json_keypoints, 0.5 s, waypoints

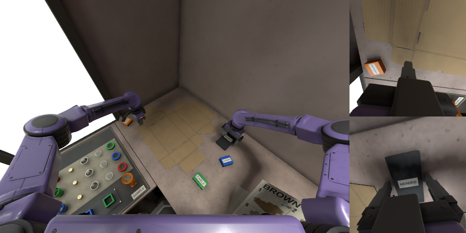R 518 -331 15, 0 0 -100, -77 -64 0, 94. L 596 215 63, 0 0 -100, -78 -63 0, 0. Base. Head 0 52. Camera 125 0 734, 62 0 -79, 0 -100 0
{"right": {"points": [518.5, -331.2, 135.4, 561.9, -294.5, 15.3, 474.5, -367.6, 15.5]}, "left": {"points": [596.4, 214.8, 182.9, 588.7, 208.6, 62.9, 604.2, 221.1, 62.9]}, "base": [0.0, 0.0, 0.000], "head": [0.001, 0.907]}

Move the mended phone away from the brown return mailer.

{"right": {"points": [518.6, -331.2, 135.2, 557.6, -298.2, 15.2, 479.4, -363.7, 15.1]}, "left": {"points": [596.5, 214.9, 183.2, 588.8, 208.6, 63.2, 604.3, 221.2, 63.2]}, "base": [-0.1, 0.0, 0.000]}
